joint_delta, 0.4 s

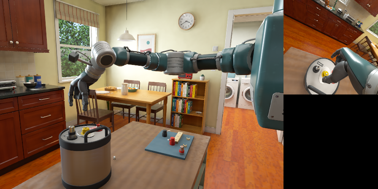R joints 84 18 -81 80 50 -78 77, 672 45 1135, 3 14 -99, 98 -18 0, 52, tips 15 1 125, 15 91 125, 6 44 74, -10 40 66, -21 39 59. Torso joints 825. Base. Camera 147 521 1310, 46 -87 -19, -88 -47 2

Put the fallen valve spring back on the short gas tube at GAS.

R487638491597522549451476t501517482i502481483m500500500r500500500l500500499 T497 B500500500
